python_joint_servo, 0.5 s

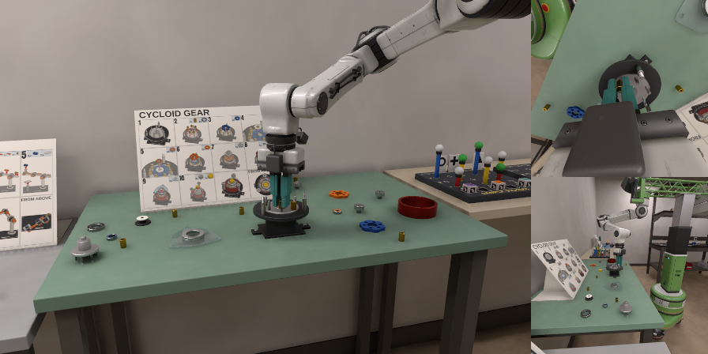R joints 3 78 -120 127 61 -74 -9, 552 313 90, 0 0 -100, 63 78 0, 12. Torso joints 534. Base. Camera -263 546 389, 93 -23 -28, -24 -97 -1
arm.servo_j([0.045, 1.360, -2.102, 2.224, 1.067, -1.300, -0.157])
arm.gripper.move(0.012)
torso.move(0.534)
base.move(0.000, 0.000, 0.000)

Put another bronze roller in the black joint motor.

arm.servo_j([0.043, 1.345, -2.117, 2.206, 1.050, -1.292, -0.162])
arm.gripper.move(0.027)
